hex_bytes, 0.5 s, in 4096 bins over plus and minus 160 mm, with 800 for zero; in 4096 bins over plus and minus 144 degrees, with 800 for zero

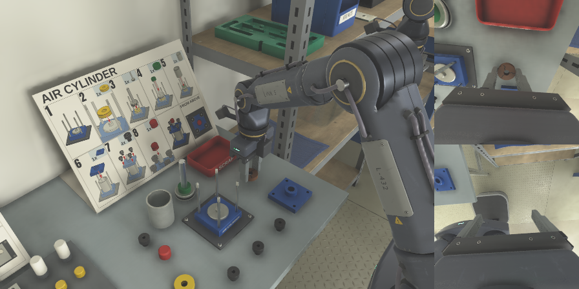R 410 444 739, 0 100 0, 67 0 74, 110. L 76 609 652, 0 100 0, 67 0 75, 39. Base. Camera 650, -1 62 78, 100 1 0

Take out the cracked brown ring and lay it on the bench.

80080080080080080000080681C915800800800853800800800
